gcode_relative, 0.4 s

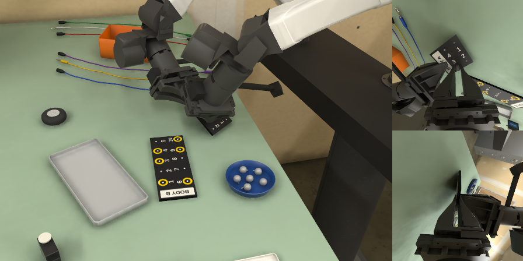R 451 -69 36, -15 85 -51, -26 46 85, 5. L 453 -30 38, 25 -47 -85, 8 88 -46, 13. Camera 776 644 563, -32 -73 -60, -93 38 3

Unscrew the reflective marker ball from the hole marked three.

T1 G91 G1 X0.0 Y0.1 Z0.0 A0.0 B0.0 C0.0 S0.0
T2 G91 G1 X0.6 Y-1.7 Z1.2 A-3.5 B24.6 C40.5 S11.2
